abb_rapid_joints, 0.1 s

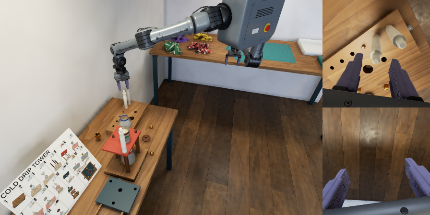R joints -6 -11 38 107 -38 -97 35, 330 -379 910, 0 0 -100, 58 82 0, 94. L joints 59 63 -84 56 -64 1 -103, 446 600 949, 0 0 -100, -11 -99 0, 46. Torso joints 606. Base. Camera -756 1049 1763, 66 -42 -62, -54 -84 -1
T_ROB_R: MoveAbsJ [-6.0,-10.7,37.7,106.9,-38.3,-97.4,34.6], vmax, fine, tool0;
T_ROB_R: g_MoveTo 94.0;
T_ROB_L: MoveAbsJ [59.2,63.2,-84.3,56.4,-64.1,0.9,-103.4], vmax, fine, tool0;
T_ROB_L: g_MoveTo 45.8;
Set_torso [606.2];
Set_base [0.0,0.0,0.0];

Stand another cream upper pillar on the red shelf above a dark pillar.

T_ROB_L: MoveAbsJ [56.7,59.5,-85.3,50.4,-60.6,2.5,-105.2], vmax, fine, tool0;
